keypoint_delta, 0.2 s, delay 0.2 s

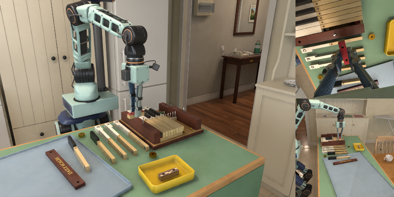R -47 329 813, -1 100 1, 59 1 -81, 17. Base. Camera 472, 0 32 95, 100 0 0

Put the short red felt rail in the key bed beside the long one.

R619500535511500487490499514 B500500500
